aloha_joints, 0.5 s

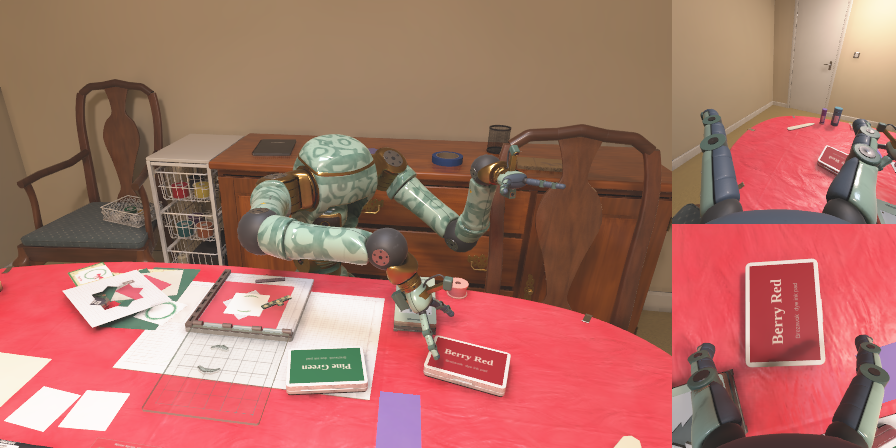R joints 114 40 -93 73 -85 58 -89, 620 -156 58, 51 32 -80, 53 -85 0, 83, tips 0 -60 90, 0 59 91. L joints 68 16 -13 111 -153 61 -80, 574 104 240, 92 -37 11, -37 -93 0, 83, tips 0 59 90, 0 -56 94. Torso joints 135. Camera 1035 -657 547, -75 52 -42, 57 82 -1
[1.191, 0.281, -0.218, 1.937, -2.670, 1.061, -1.389, 1.00, 0.000, 0.059, 0.090, 0.000, -0.056, 0.094, 1.983, 0.703, -1.618, 1.270, -1.480, 1.010, -1.558, 1.00, 0.000, -0.060, 0.090, 0.000, 0.059, 0.091, 0.135]

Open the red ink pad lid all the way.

[1.191, 0.281, -0.218, 1.938, -2.670, 1.061, -1.389, 1.00, 0.000, 0.059, 0.091, 0.000, -0.059, 0.091, 1.908, 0.679, -1.639, 1.241, -1.510, 0.960, -1.569, 1.00, 0.000, -0.051, 0.095, 0.000, 0.047, 0.097, 0.135]
